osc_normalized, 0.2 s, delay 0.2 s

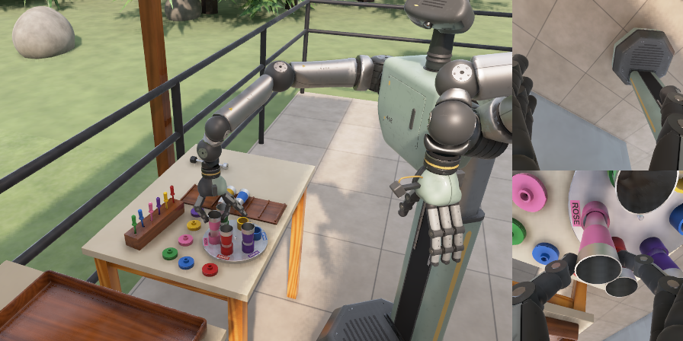R 669 -125 120, -1 14 -99, -100 -2 1, 36, tips 0 -28 145, 23 96 135, 0 26 146, -23 96 135. L 337 450 437, 0 0 -100, 0 -100 0, 126, tips 0 76 145, 23 -74 147, 0 -74 147, -23 -74 147. Base. Camera 834 1042 974, -22 -84 -50, -97 24 1

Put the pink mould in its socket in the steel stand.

[0.001, -0.008, -0.036, 0.011, 0.002, -0.001, 0.66, 0.000, 0.000, 0.000, 0.000, 0.000, 0.000, 0.000, 0.000, 0.000, 0.000, 0.000, 0.000, 0.000, -0.002, 0.001, 0.000, 0.000, 0.000, -1.00, 0.000, 0.000, 0.000, 0.000, 0.000, 0.000, 0.000, 0.000, 0.000, 0.000, 0.000, 0.000, 0.000, 0.000, 0.000]
